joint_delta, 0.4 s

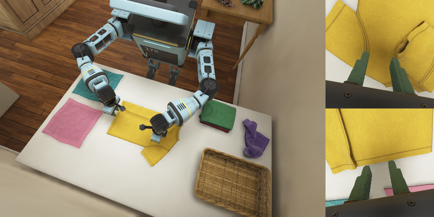R joints 113 25 -88 82 86 -90 -33, 571 -125 90, 0 0 -100, 100 0 0, 30. L joints 115 22 -91 63 89 -87 -50, 637 172 88, 0 -1 -100, -100 1 0, 37. Torso joints 393. Base. Camera 904 240 969, -46 -10 -88, -30 95 5

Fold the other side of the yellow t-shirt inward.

R497494499482501501489500 L497488499475501500486500 B511499500
